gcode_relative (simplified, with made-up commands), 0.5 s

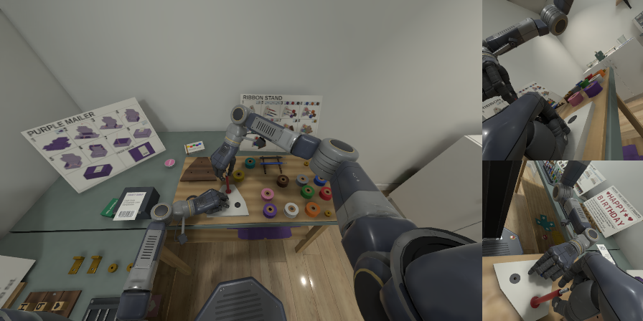R 500 -13 137, 0 0 -100, -63 78 0, 8, tips 15 31 124, 16 63 125, 6 44 74, -10 40 66, -21 39 60. L 427 0 29, 17 -63 -76, -20 73 -65, 0, tips 21 -44 80, 17 -48 124, 6 -44 75, -10 -40 66, -23 -38 59. Base. Camera 110 -11 641, 67 -10 -73, -15 -99 0

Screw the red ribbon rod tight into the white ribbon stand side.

T1 G91 G1 X0.4 Y-0.7 Z0.2 A0.0 B0.3 C0.3 S1.8
T1 M100 (thumb) -0.1 3.9 0.0
T1 M100 (index) 0.1 -3.8 0.1
T2 G91 G1 X-0.2 Y-0.5 Z0.1
T2 M100 (index) 0.0 -1.0 0.2
